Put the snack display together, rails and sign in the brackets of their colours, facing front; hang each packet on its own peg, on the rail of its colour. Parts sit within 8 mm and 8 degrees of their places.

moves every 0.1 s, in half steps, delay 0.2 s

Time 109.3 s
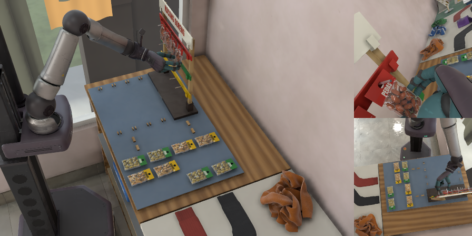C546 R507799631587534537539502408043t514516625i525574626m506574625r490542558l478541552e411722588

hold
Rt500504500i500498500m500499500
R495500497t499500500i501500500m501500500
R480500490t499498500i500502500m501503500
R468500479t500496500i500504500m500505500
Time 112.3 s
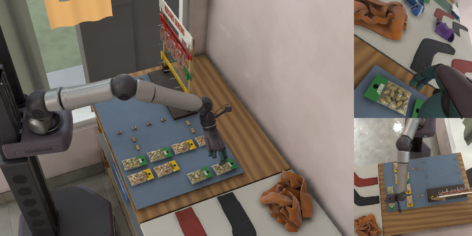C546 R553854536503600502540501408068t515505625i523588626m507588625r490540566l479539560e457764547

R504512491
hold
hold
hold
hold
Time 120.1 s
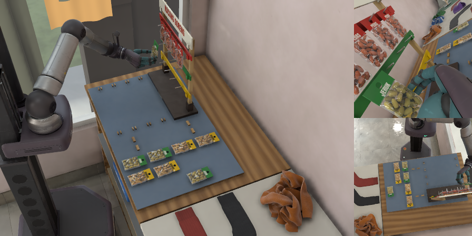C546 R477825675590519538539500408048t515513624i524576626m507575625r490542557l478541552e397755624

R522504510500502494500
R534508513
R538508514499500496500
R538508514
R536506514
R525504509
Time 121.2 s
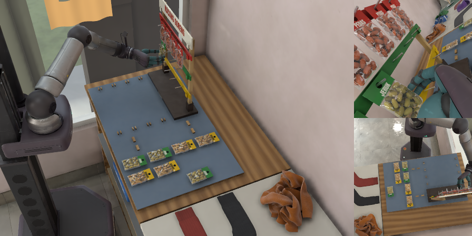C546 R487827680591517538538498408048t515513625i524576626m507575625r490542557l478541552e402764626

Rt501503500i500499500m500498500
R495500497t501500500i500501500m499500500
R480498490t500498500i500502500m500502500
R464498478499500502500t500496500i500504500m500504500
R458500449496502509500t500490500i500512500m501513500r500500502l500500502
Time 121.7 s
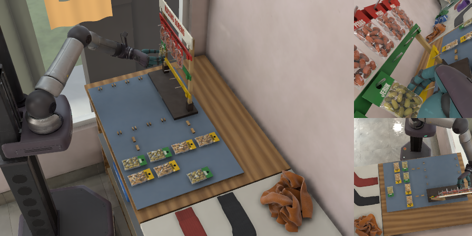C546 R486828680591517538538498408050t515512625i524576626m506576625r490542557l478541552e402764626

R463506420489506518500t500494500m500511500l500500503
R480512389484508529500r500499506l500500503e508422463
R493518372480510538500t500501500r500500504l501498504e519416451
R500520361478510544500r500501503
R503522358479510546500r500500502l501499503
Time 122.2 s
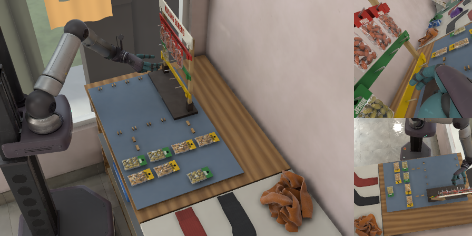C546 R480829666590528534536496407069t514504625i524588626m507588625r490541562l478541555e400754622

R504524358479508546500r500500502
R504524360481506547500
R506524361483506547500r500499501l500500501
R506524359483506547500
R507526357485506548500r500499501
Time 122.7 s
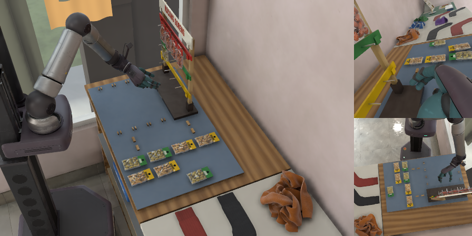C546 R481836637577560523533494406069t514505625i524588626m507588625r490541565l479539559e407738609

R507528357485506548500e535460422
R505528356487504548500e533464422
R505528356488504546500
R505528356488502544500
R507528357489502543500
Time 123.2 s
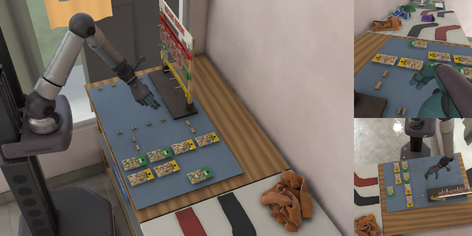C546 R481843608553584513531495405069t514505625i524588626m507588625r490540566l478539560e415728593

R507530357491500543500
R507530355491500541500
R507530355492498539500
R507532355490498537500
R505532363491496535500
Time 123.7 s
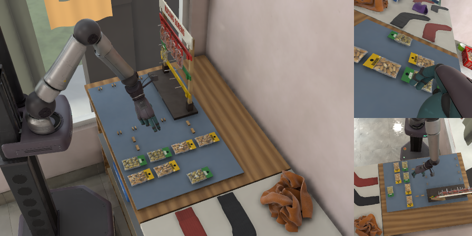C546 R482850578525597506532497405069t514505625i524588626m507588625r490540566l478539560e423724577

R505534373492496531500e537516446
R504530400496496524500
R503526428498496516500
R502518461498498508500
hold
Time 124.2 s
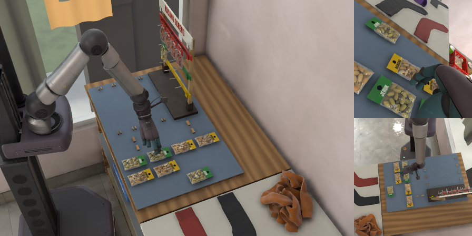C546 R483857553503600501535500406069t514505625i524589626m507588625r490540566l478539560e431726564

R499502496
hold
R499498498500500500500
hold
hold
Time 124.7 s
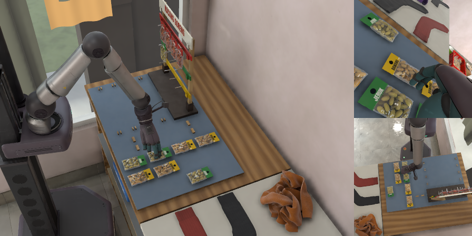C546 R483858549500600500536500407069t514505625i524589626m507588625r490540566l478539560e433728562

hold
hold
hold
hold
hold
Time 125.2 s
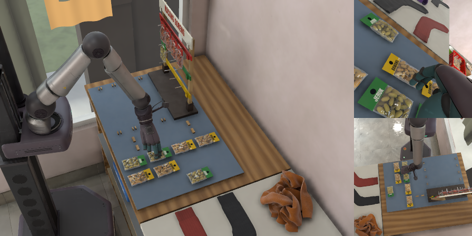C546 R483858549500600500536500407069t514505625i524589626m507588625r490540566l478539560e433728562

hold
hold
hold
hold
hold
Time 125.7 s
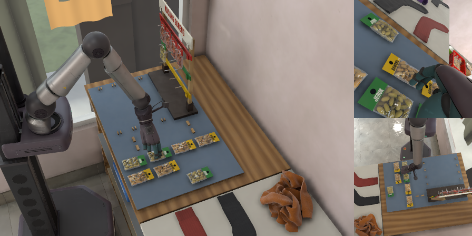C546 R483858549500600500536500407069t514505625i524589626m507588625r490540566l478539560e433728562

hold
hold
hold
hold
hold
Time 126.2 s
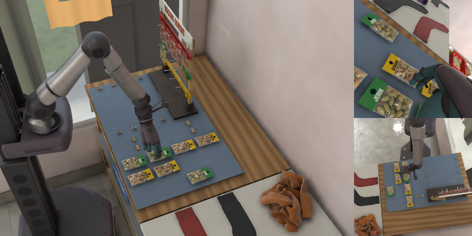C546 R483858549500600500536500407069t514505625i524589626m507588625r490540566l478539560e433728562

hold
hold
hold
hold
hold
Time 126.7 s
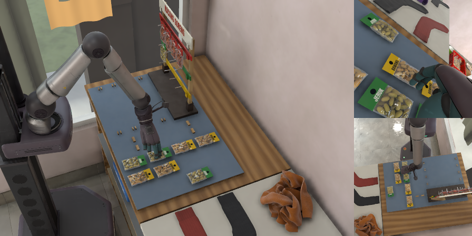C546 R483858549500600500536500407069t514505625i524589626m507588625r490540566l478539560e433728562

hold
hold
hold
hold
hold
